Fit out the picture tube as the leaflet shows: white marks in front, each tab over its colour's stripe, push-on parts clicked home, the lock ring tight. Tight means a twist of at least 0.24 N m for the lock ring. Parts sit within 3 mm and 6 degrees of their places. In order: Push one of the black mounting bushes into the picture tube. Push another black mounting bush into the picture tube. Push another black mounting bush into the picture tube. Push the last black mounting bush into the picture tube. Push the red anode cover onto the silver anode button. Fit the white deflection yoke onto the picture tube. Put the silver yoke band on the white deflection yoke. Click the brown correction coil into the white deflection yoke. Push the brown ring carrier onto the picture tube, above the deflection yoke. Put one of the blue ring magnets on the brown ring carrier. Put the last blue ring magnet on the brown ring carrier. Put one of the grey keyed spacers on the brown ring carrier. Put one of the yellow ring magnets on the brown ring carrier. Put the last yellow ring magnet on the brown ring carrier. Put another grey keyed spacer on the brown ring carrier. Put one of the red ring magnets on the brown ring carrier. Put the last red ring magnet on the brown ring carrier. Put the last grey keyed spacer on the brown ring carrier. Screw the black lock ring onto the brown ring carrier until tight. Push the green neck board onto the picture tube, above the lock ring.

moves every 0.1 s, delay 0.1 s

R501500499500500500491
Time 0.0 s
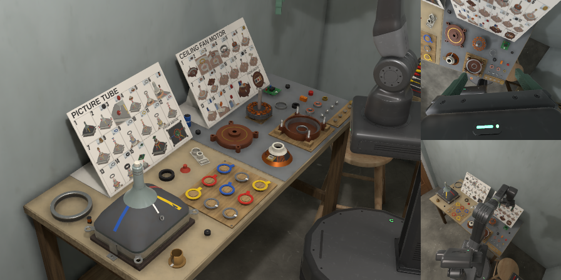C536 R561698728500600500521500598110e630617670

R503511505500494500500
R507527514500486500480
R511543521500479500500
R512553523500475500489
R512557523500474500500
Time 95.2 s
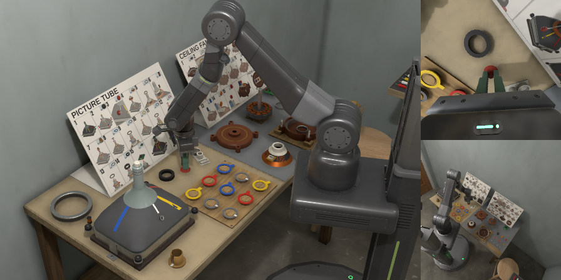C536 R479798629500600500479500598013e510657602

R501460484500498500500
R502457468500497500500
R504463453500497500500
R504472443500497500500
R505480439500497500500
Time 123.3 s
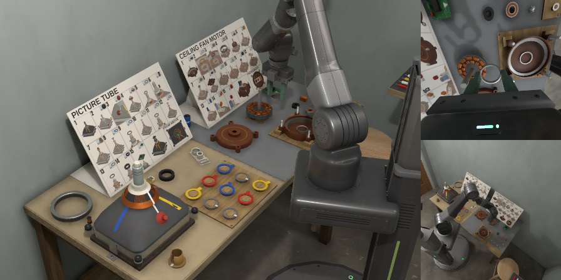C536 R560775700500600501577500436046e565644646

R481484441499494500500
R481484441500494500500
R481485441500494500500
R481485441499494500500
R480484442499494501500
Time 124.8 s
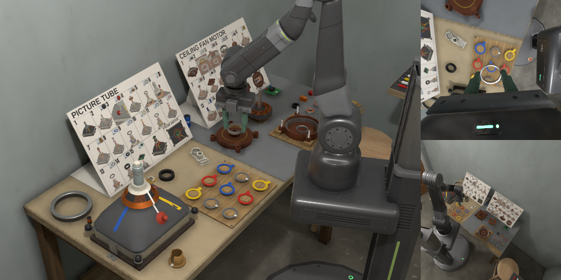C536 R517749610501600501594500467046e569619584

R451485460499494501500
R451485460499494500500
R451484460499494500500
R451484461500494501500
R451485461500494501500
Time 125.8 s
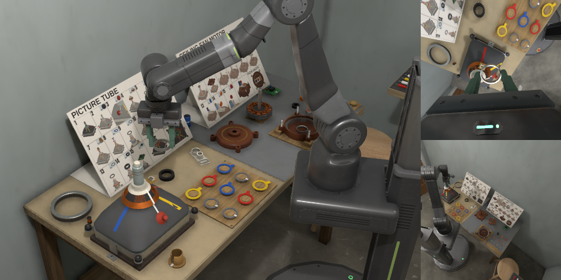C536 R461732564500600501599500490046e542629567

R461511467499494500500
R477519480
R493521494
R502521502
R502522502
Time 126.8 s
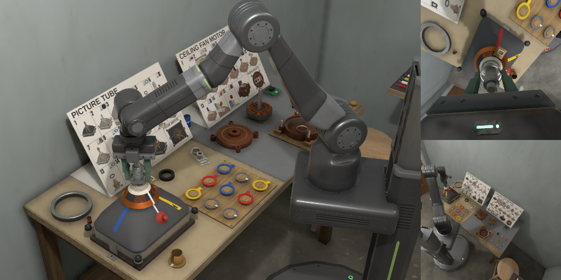C536 R450752555500600500600500495046e526640560

hold
hold
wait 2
R502499502
hold
hold
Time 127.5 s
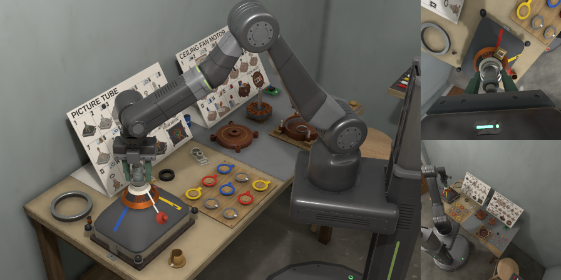C536 R451753555500600500600500495046e526640560

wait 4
R501503500
R501506500500499500500
R501506500
R501505500
R501506501
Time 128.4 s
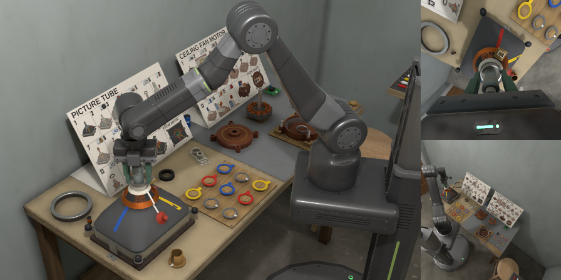C536 R450755555500600500600500496046e525641560

R501507501
R501505501
hold
hold
R501500501500500500510
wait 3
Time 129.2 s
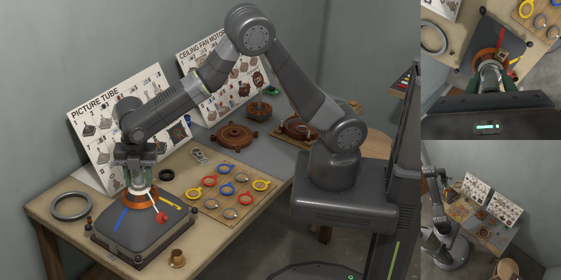C536 R450757555501600500600499496046e524642560

hold
hold
hold
hold
R501483500
R501466500
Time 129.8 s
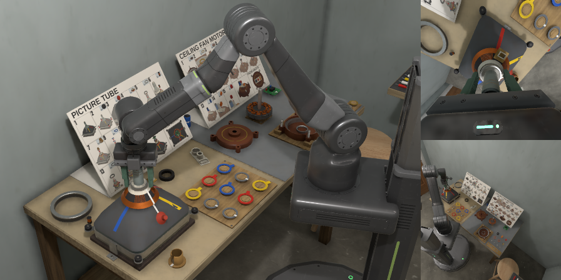C536 R450757555501600500600499496056e524643560

R501459500
R500459501500499500496
R491455502500494500500
R479454503500489500492
R462473504500486500500
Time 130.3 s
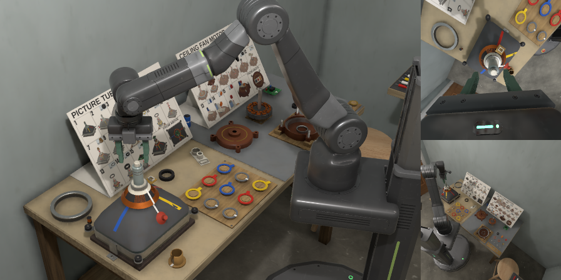C536 R447734555500600500600500502052e531636562

R449496505499486500496
R443515506499486500500
R445525509500486500496
R453534512500485501500
R462541515500485501496
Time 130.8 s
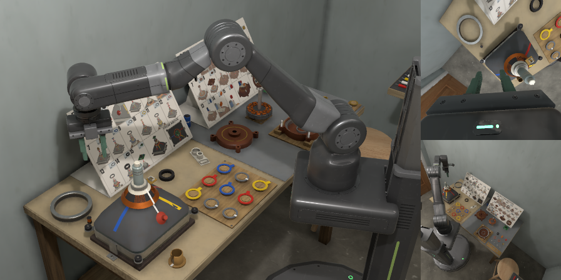C536 R419737558501600500596499529040e512653562

R476549514500486501500
R488557510500486501496
R495560507500486501500
R498561504500486500496
R500561502499486500500
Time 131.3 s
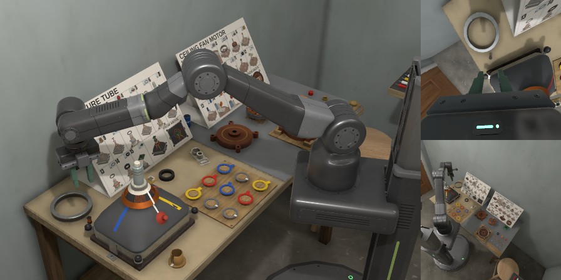C536 R409767564500600500584500554028e497674563

R501558501499486501500
R501544501500489501500
R502528500500493500500
R501513500
R501503501500499501497
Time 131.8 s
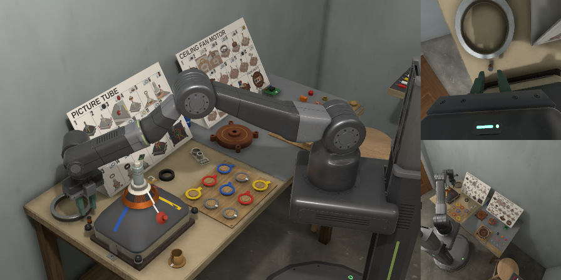C536 R409791564501600500572500569028e491688562

R501499501500500501497
hold
hold
R501499500500500500497
R501499501500500500497
hold
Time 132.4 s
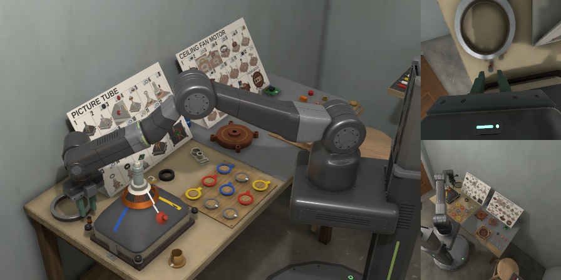C536 R409791564500600500572500569025e491688562

hold
hold
R501509500
R501518500
R501517500
R501510500
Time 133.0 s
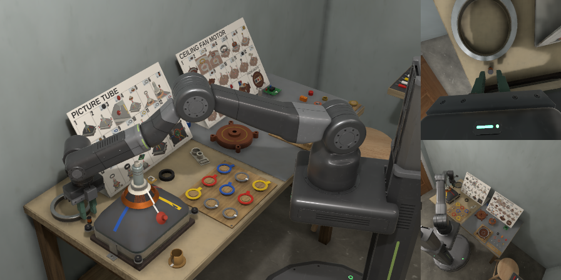C536 R409797564500600500572500569025e489692562

R501506501
R501504501
hold
hold
R501499500500500500475
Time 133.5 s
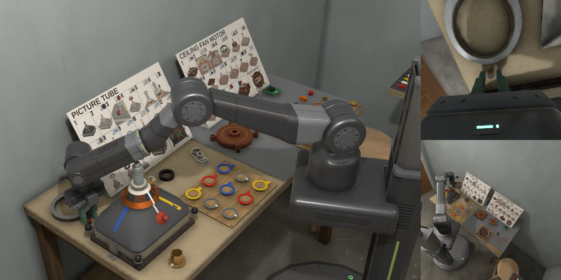C536 R409800564500600500572500569025e489693562

hold
hold
hold
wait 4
R501495501
R501489501
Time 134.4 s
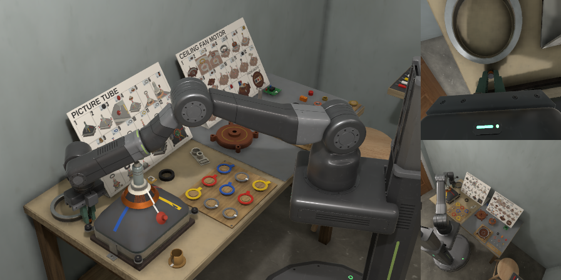C536 R409800564500600500572500569013e489693562

R501474501500503500500
R502460501500506500500
R504448501500508500500
R505443501500510500500
R509441501500510500500
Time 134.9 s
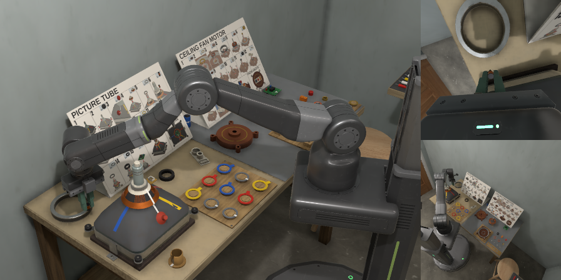C536 R409784564500600500577500564013e493683562

R514442501500510499500
R521444501500510499500
R529449502500510500500
R540458502500510500500
R549470503500510500500
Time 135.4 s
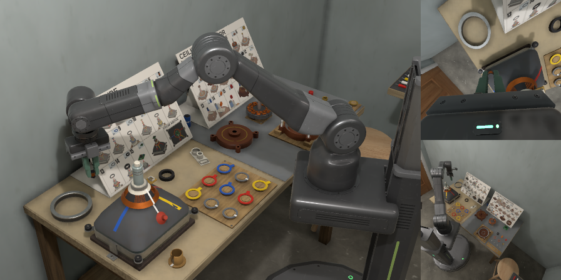C536 R418753565500600500588500548013e505660564

R555486503500510500500
R559498503500510499500
R559506502500510499500
R555510500500509500500
R537513498500507500500
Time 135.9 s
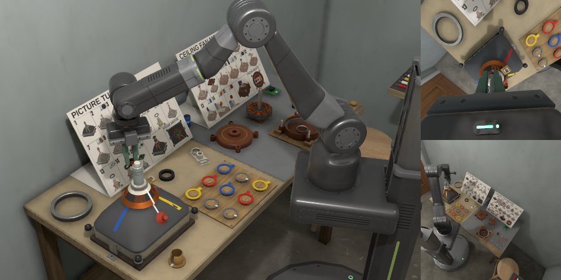C536 R448747566500600500595500530013e527639566

R517514497500505499500
R504510498
hold
hold
hold
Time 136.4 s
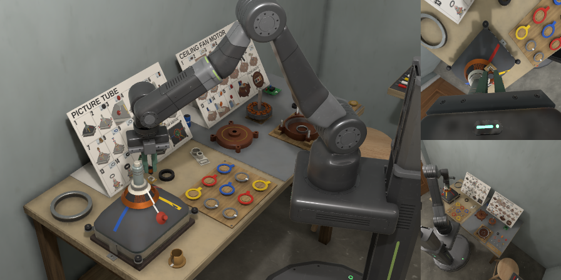C536 R458752565500600500598500522013e531636565

hold
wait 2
R501505500500501500500
R501511500
R501511501
R501508501
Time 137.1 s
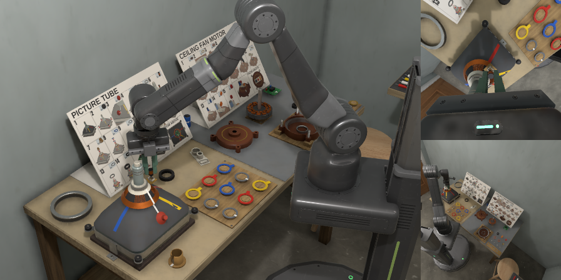C536 R458755565501600500598500521013e529638565

R502507500
R501507500
R501508500
R501511501
hold
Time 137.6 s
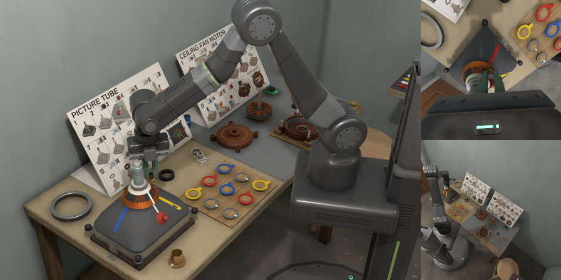C536 R458758565500600500598500521013e527638565

R501511500500501500500
hold
hold
R501504500
R501498500
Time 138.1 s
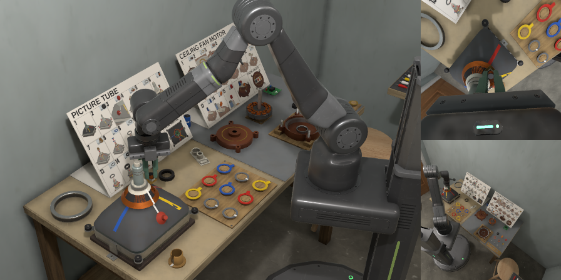C536 R458758565499600500598501521013e528638565

R501497500
R501497501500500500500
hold
hold
R501497500500500500512
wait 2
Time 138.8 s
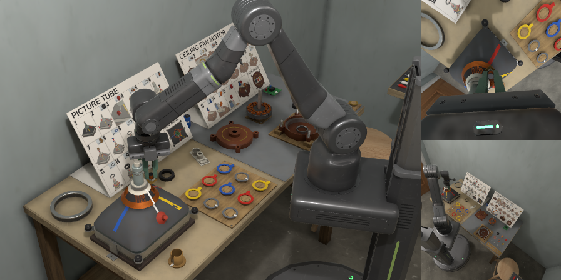C536 R458758565500600500598500521013e528638565

hold
hold
hold
hold
R501493501
R504487500500500500503
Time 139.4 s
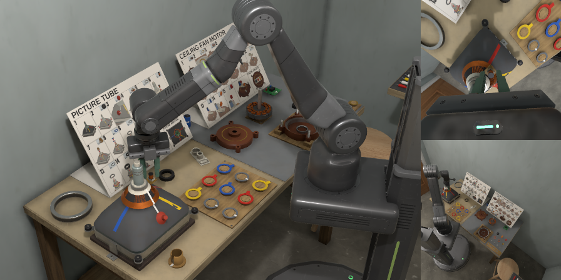C536 R458757565500600500598500521025e528638565

R514483492
R527484483500501500508
R538499474
R542517468500501500504
R536527462
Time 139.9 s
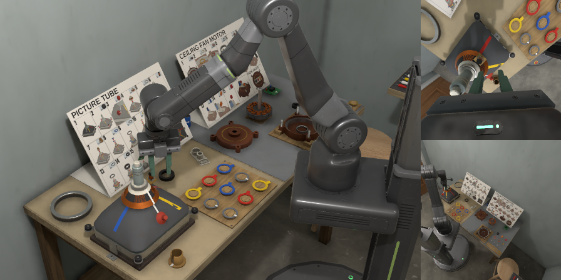C536 R468752558500600500598500520033e538632563

R527531457500501500505
R512533453
R499536453500501499504
R494543461
R495549472499501500500
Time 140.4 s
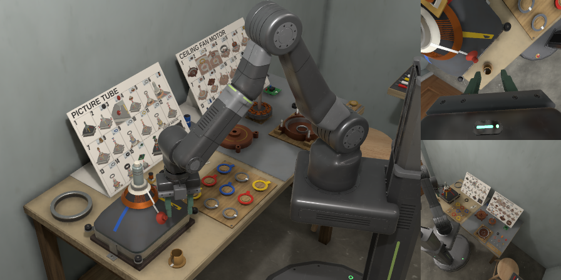C536 R479769534500600501598500518046e535638547

R498541485
R499528495500501501500
R500513500
R501503501
hold
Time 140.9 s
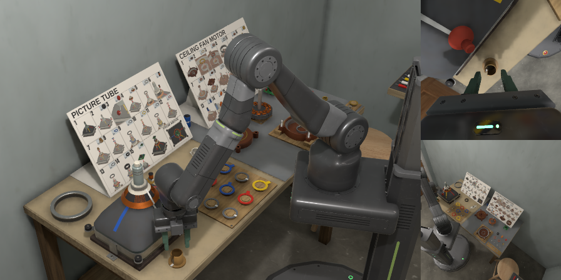C536 R477788525500600501599500517046e525651537

hold
R500509500499500500500
R500519500
R500522500
R501520500
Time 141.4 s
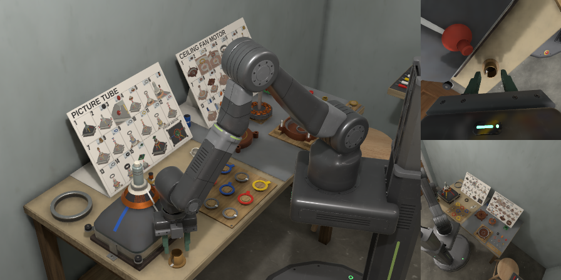C536 R477794525500600500599500517046e521655535

R501515500
R501510500
R501507501
R501505501
hold
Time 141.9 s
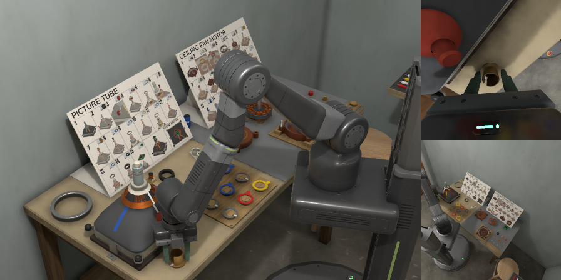C536 R477801525500600500599500517046e518660533

hold
R501499501499500500480
hold
hold
R500499500
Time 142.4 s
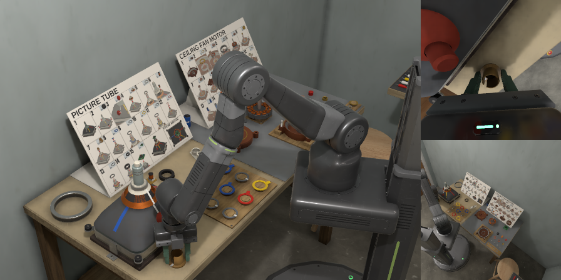C536 R477801525500600499599500517036e518660533

hold
hold
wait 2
R501495501
R501489501500498500500
R501475501500490500500
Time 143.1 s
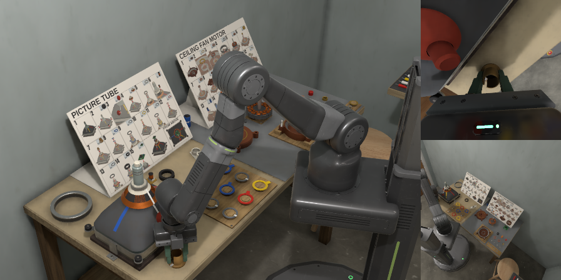C536 R477800525500600499599500517034e519658534

R501460501500481500500
R500448502500474500500
R500443503500471500500
R499441503500470500500
R498441504500469500500
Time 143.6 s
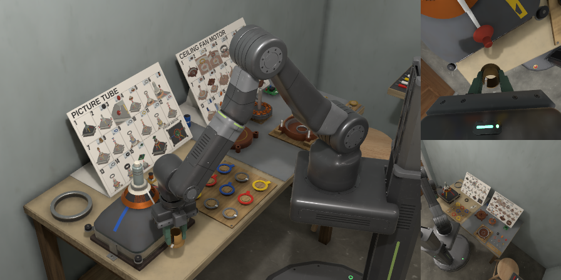C536 R476778526500600499586500552034e529645541

R496442506500469499500
R494442509501469499500
R489444514500469500500
R484449519500469500500
R476461529500469500500
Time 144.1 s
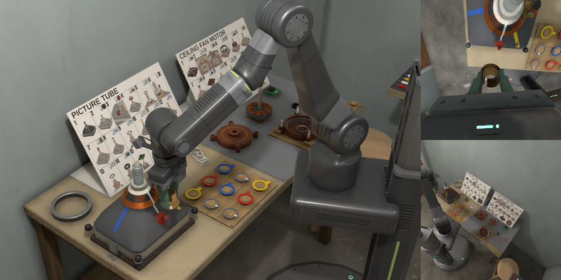C536 R472744531501600499537500593034e544631554

R468473537500470500500
R463484542500470500500
R464491542500470500500
R473497534500476500500
R483499523501485501500
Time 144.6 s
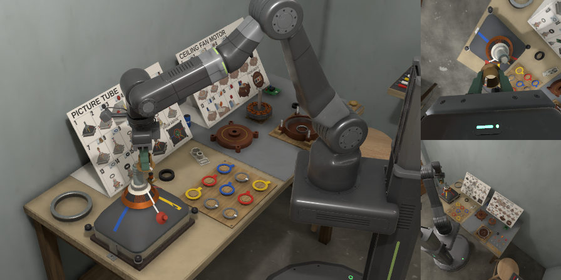C536 R455733549501600500486501599034e537633561

R492499511501493501500
hold
hold
hold
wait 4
R501508500
